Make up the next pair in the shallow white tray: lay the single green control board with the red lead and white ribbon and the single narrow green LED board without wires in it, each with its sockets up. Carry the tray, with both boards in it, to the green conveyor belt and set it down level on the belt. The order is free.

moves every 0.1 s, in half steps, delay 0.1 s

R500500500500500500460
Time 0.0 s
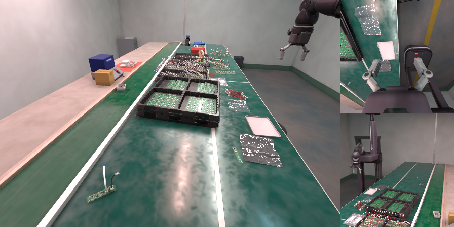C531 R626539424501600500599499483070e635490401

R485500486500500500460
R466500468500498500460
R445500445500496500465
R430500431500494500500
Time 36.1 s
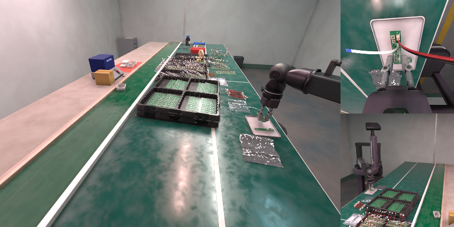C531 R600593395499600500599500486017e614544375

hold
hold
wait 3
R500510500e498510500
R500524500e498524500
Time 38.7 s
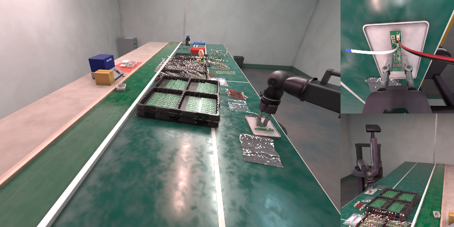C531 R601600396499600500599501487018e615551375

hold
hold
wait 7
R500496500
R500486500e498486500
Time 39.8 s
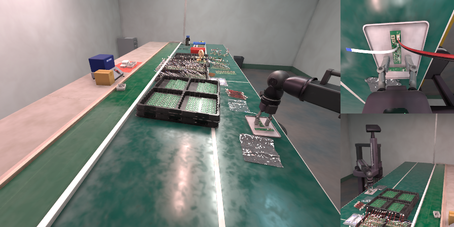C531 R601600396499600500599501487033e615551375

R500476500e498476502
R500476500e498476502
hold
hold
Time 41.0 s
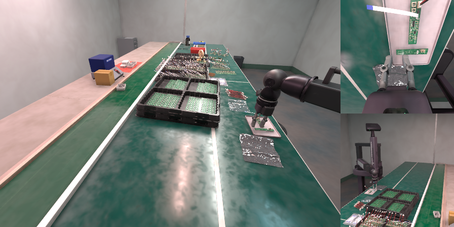C531 R589596385501600506599500487022e606547364

R483500485502500500500
hold
hold
hold
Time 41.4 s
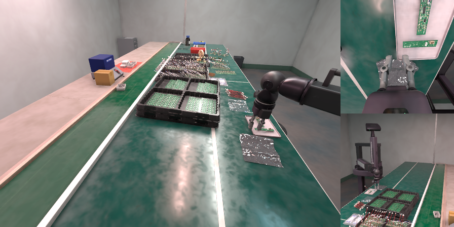C531 R586596382502600507599499487022e602547360

R500504500
R500514500e500514500
R500520500e500520500
R500518500e500518500
hold
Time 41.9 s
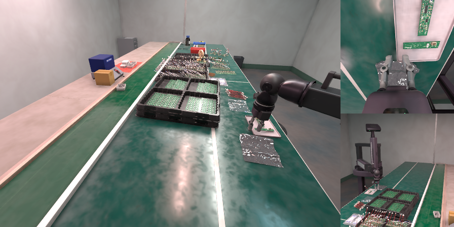C531 R586598382502600507599499487022e602549360

R500500500
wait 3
R500500500
R500502500
R500504500
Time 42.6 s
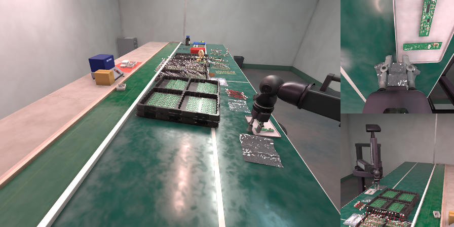C531 R586599382502600507599499487022e602550360

R500506500
hold
R500502500
hold
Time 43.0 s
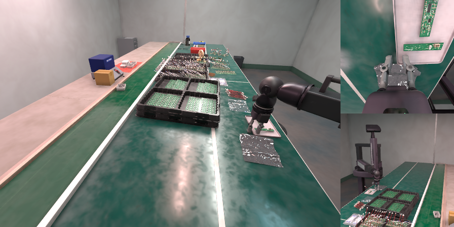C531 R586600382502600507599499487022e602551360

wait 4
R500500500500500500478
hold
hold
hold
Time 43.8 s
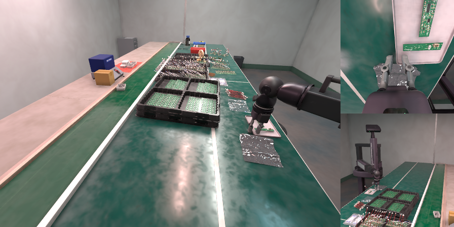C531 R586600382502600507599499487015e602552360

hold
hold
hold
hold
R500496500
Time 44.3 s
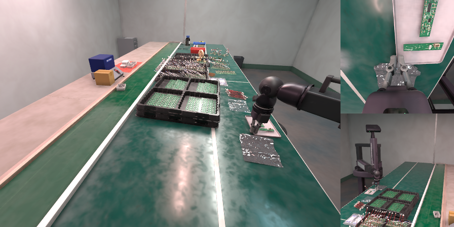C531 R586600382502600507599499487002e602552360

R500484500e500484500
R500468500e500468500
R500454500e500458500
R500444500e500454500
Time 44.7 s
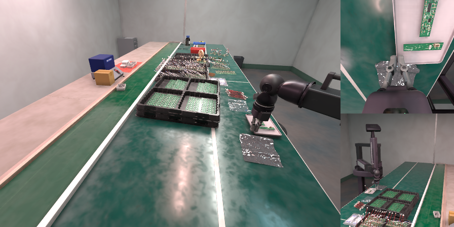C531 R586597382502600507599499487002e602548360

R500440500e500454498
R500444500e500456500
R500444502e500456500
R500450502e500456502
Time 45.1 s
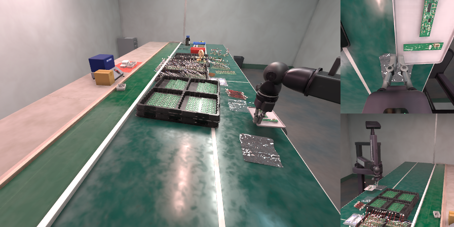C531 R586587382502600508599499487002e602538359

R500466500e500466500
hold
hold
hold
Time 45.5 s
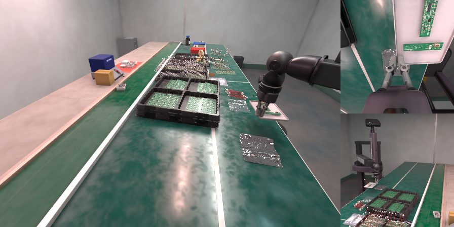C531 R586580382502600507599499487002e602531360

hold
R471500495500492500500
R437500491500482500500
R408500488500474500500
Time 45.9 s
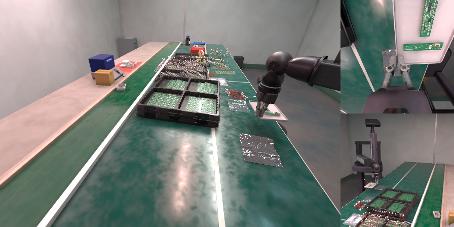C531 R584580382501600507599499489002e600531359

R394500487500472500500
R388500486500470500500
R388500486500468502500
R387500484500468502500
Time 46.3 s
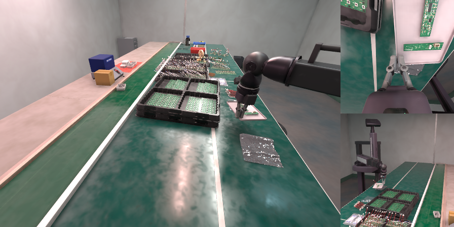C531 R562580379501600507600499509002e581531358

R387500484500468502500
R388500486500468500500
R390500486500470500500
R389500484500470502500
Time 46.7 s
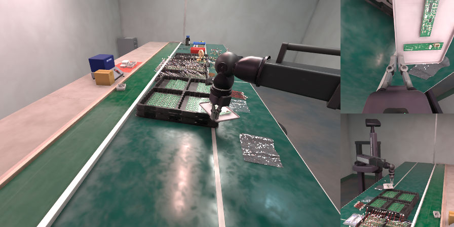C531 R538580375498600507594499533002e559531357

R387500484500468502500
R388500486500468500500
R386500486500468500500
R387500484498470502500
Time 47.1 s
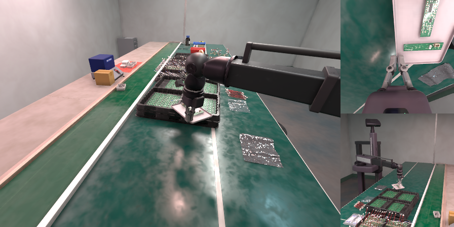C531 R514580372497600507584499554002e537531355

R387498484498470502500
R387500484500468500500
R388500486502468500500
R387500484500468502500
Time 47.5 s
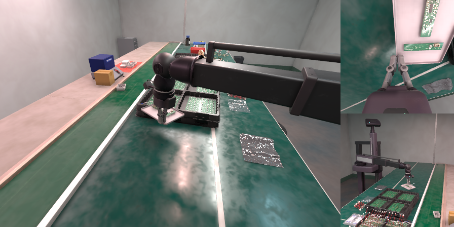C531 R490580368495600505570500572002e514531354

R390498486500470502500
R388498486500470500500
R388500486500468500500
R387500484500468502500
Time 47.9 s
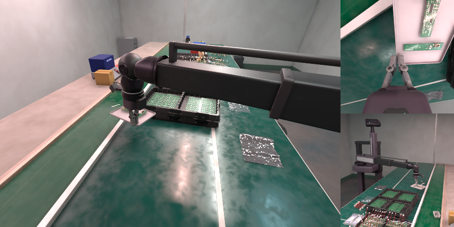C531 R465580364494600504551500586002e491531353

R389500484500470502500
R394500485500470500500
R402500487500472500500
R419500490500478502500
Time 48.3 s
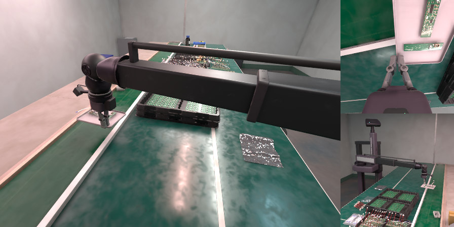C531 R442580361493600502530500595002e469531351

R441500490500484502500
R467500496500490502500
R484498499
R494498499500498500500
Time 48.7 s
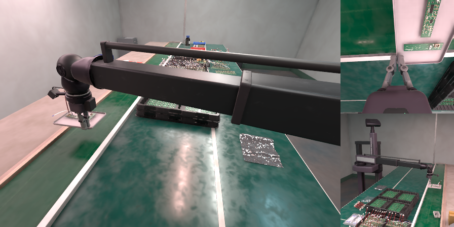C531 R428580359492600501517500599002e456532350

hold
hold
hold
hold
R500510502e502510500
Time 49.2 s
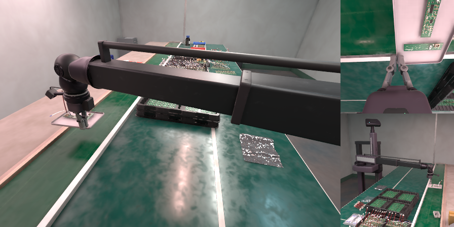C531 R427580359492600501516500599002e455531350

R500526502e502526500
R500542500e502540500
R500552500e500544500
R500558500e500546500
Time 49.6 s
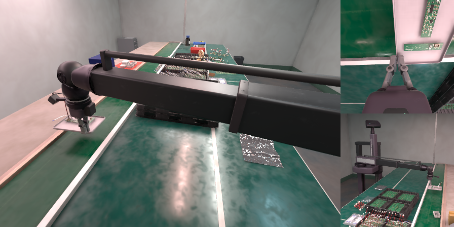C531 R427586359492600501516500599002e455536350

R500558500e500544500
R500556500e502544500
R502546500e502544500
R502530500e504532499
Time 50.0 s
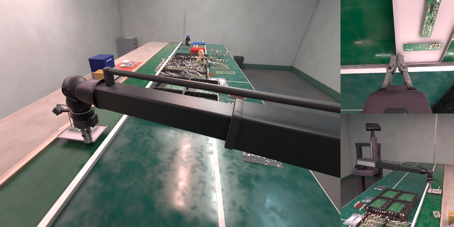C531 R427596359493600501516500599002e455546350

R500510500
hold
hold
hold
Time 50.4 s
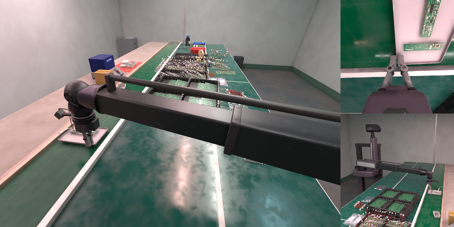C531 R427599359492600501516500599002e455550350

hold
R500502500
R500504500
R500504500
R500504500
R500504500
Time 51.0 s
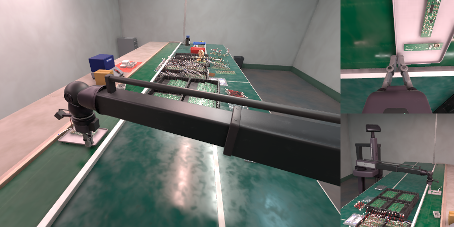C531 R427600359492600501516500599002e455551350

hold
hold
hold
R500500502500500500514
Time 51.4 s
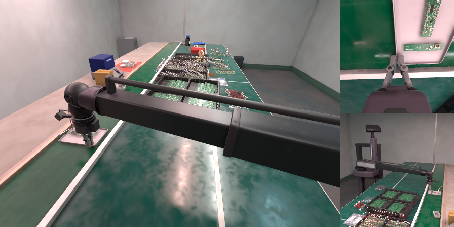C531 R427600359492600501516500599002e455551350

hold
hold
hold
hold
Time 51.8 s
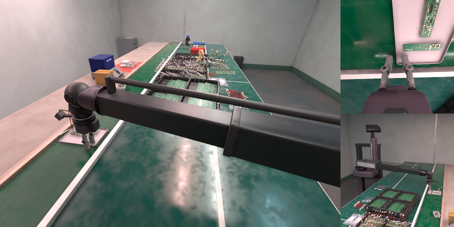C531 R427600359493600501516500599020e455551350

hold
R500496500
R500484500e502484500
R502468500e502468500
R502452500e502460500
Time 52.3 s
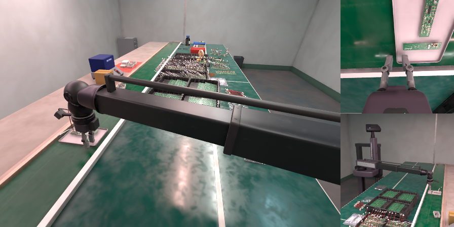C531 R427598359493600501516500599020e455550350

R500442500e502454500
R500440500e502454500
R500442500e502456500
R500444500e500456500
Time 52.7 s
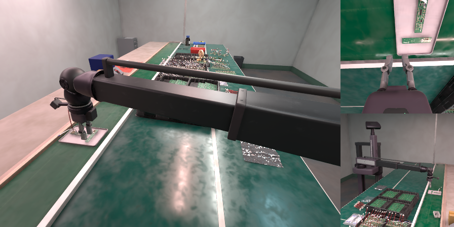C531 R427588359492600502516500599020e455541350

R500444500e500456500
R500452500e500456500
R500466500e500466500
hold
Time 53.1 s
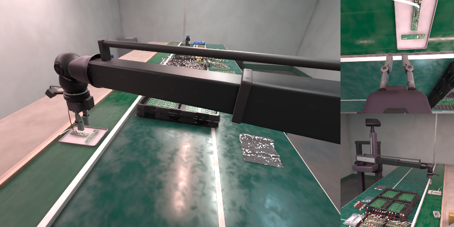C531 R427578359492600501516500599020e455531350

hold
hold
hold
hold
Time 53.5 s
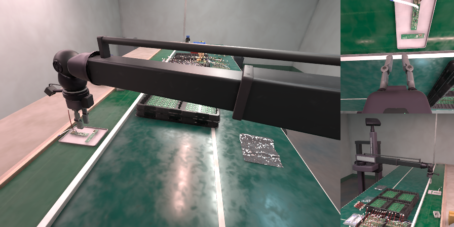C531 R427578359492600501516500599020e455529350

hold
hold
hold
hold
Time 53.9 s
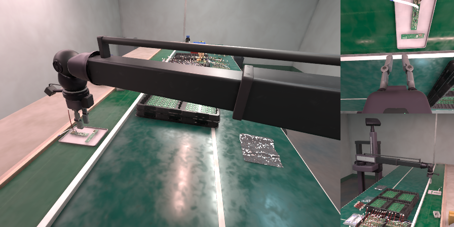C531 R427578359492600501516500599020e455529350

hold
hold
hold
hold
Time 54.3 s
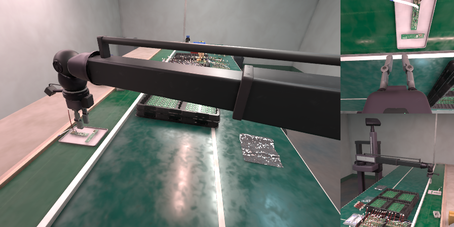C531 R427578359492600501516500599020e455529350

done
